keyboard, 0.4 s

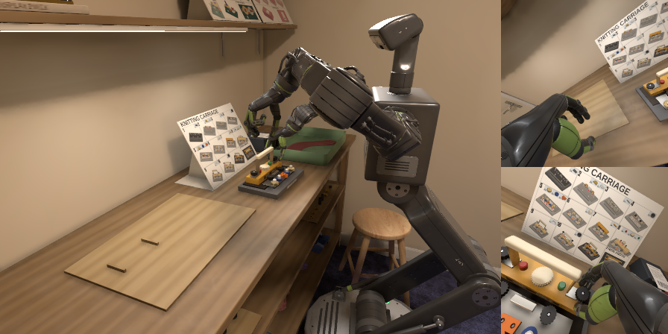R 99 497 1367, -10 98 -18, -87 0 50, 30, tips 15 25 124, 24 69 125, 6 70 125, -10 40 65, -22 40 58. L 36 269 948, 1 100 0, 95 -1 -30, 31, tips 15 -23 124, 24 -69 125, 6 -70 125, -10 -40 66, -21 -39 60. Base. Camera 574, -1 37 93, 100 1 0

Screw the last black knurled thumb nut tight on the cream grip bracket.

R> a1 w1 q30 little 1 0 1
